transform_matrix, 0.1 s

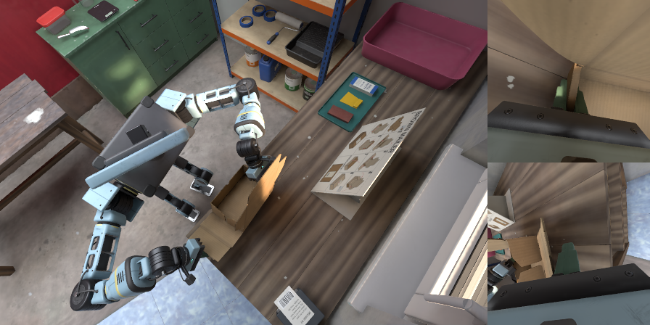R 556 -231 901, 48 45 -75, -10 -82 -56, 0. L 619 113 845, 52 -28 -81, -11 -96 26, 9. Base. Camera 786 -182 1841, -28 32 -91, 88 45 -12
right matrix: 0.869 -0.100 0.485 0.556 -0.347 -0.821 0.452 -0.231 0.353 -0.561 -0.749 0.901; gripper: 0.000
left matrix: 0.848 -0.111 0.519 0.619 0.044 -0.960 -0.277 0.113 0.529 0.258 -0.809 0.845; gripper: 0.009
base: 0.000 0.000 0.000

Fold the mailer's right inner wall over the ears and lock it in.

right matrix: 0.871 -0.104 0.480 0.559 -0.339 -0.835 0.434 -0.214 0.355 -0.541 -0.762 0.914; gripper: 0.015
left matrix: 0.834 -0.116 0.539 0.620 -0.018 -0.983 -0.183 0.109 0.551 0.143 -0.822 0.841; gripper: 0.000
